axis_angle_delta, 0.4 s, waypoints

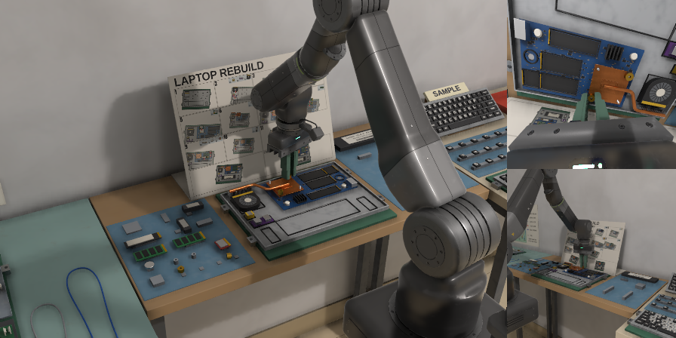R 590 4 40, 0 0 -100, -31 95 0, 12. Base. Camera -507 653 835, 76 -38 -52, -45 -89 -1

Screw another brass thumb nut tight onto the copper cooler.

position: 0.0 0.0 0.1; rotation: -0.01 0.04 1.00 7.2; gripper: 2.7
base: 0.0 0.0 0.0
